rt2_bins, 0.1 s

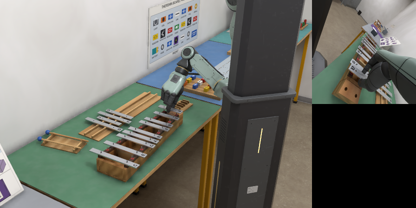R 282 206 108, 11 14 -98, -67 74 3, 8, tips 20 37 148, 21 75 150, 8 54 76, -13 51 67. Base. Camera -1387 787 994, 86 -26 -44, -28 -96 3

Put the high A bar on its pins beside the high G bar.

0 128 128 126 132 132 130 255 128 128 128 128 128 128 128 128 128 128 128 128 128 128 128
